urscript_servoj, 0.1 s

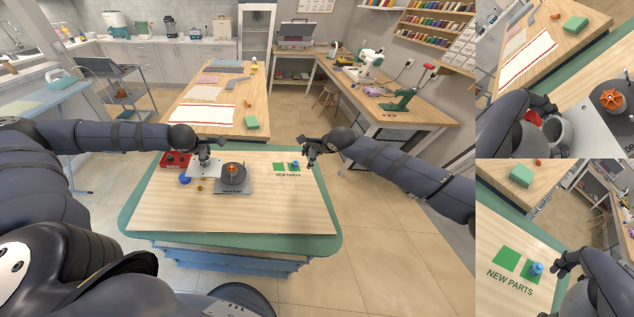R joints 81 25 -89 79 -124 58 -132, 667 -67 163, 0 0 -100, 97 26 0, 59, tips 14 9 124, 24 84 126, 6 83 125, -10 40 66, -21 39 59. L joints 97 72 -108 128 47 -74 86, 480 315 190, 0 0 -100, -93 -36 0, 36, tips 15 -22 124, 24 -73 125, 6 -74 125, -10 -42 57, -21 -41 52. Torso joints 794. Base. Head 22 46. Camera 125 31 647, 65 26 -72, 38 -93 0
servoj([1.4126, 0.4428, -1.5606, 1.3848, -2.1652, 1.0095, -2.3047]) # right
rq_move(98) # right
set_thumb([0.014, 0.009, 0.124]) # right
set_index([0.024, 0.084, 0.126]) # right
set_middle([0.006, 0.083, 0.125]) # right
set_ring([-0.010, 0.040, 0.066]) # right
set_little([-0.021, 0.039, 0.059]) # right
servoj([1.6933, 1.2565, -1.8876, 2.2311, 0.8231, -1.2885, 1.4959]) # left
rq_move(158) # left
set_thumb([0.015, -0.022, 0.124]) # left
set_index([0.024, -0.073, 0.125]) # left
set_middle([0.006, -0.074, 0.125]) # left
set_ring([-0.010, -0.042, 0.057]) # left
set_little([-0.021, -0.041, 0.052]) # left
set_torso([0.794])
set_base([0.000, 0.000, 0.0000])
set_head([0.3854, 0.7990])

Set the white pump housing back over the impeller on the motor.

servoj([1.4148, 0.4444, -1.5592, 1.3873, -2.1624, 1.0116, -2.3056]) # right
rq_move(99) # right
set_thumb([0.015, 0.009, 0.124]) # right
set_middle([0.006, 0.084, 0.125]) # right
servoj([1.7432, 1.0896, -1.8780, 2.1465, 0.8911, -1.3412, 1.5533]) # left
rq_move(198) # left
set_thumb([0.017, -0.047, 0.117]) # left
set_index([0.022, -0.060, 0.122]) # left
set_middle([0.006, -0.062, 0.121]) # left
set_ring([-0.010, -0.043, 0.056]) # left
set_torso([0.793])
